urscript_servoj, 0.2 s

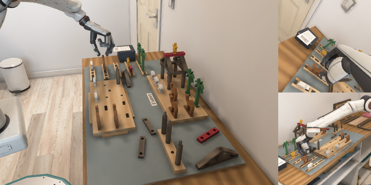R joints -41 39 74 -61 70 55, 669 368 127, -5 -16 -98, 96 -28 -1, 27, tips 21 42 177, 33 91 178, 9 91 178, -14 57 94, -30 55 85. Torso joints 501. Base. Camera 280 -807 630, 40 74 -54, 88 -48 -1
servoj([-0.7178, 0.6884, 1.2974, -1.0693, 1.2158, 0.9530])
rq_move(204)
set_thumb([0.021, 0.042, 0.177])
set_index([0.033, 0.091, 0.178])
set_middle([0.009, 0.091, 0.178])
set_ring([-0.014, 0.057, 0.094])
set_little([-0.030, 0.055, 0.085])
set_torso([0.501])
set_base([0.000, 0.000, 0.0000])

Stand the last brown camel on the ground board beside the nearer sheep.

servoj([-0.7200, 0.6890, 1.3071, -1.0786, 1.2056, 0.9724])
rq_move(203)
set_little([-0.030, 0.056, 0.085])
set_base([0.000, 0.000, -0.0001])
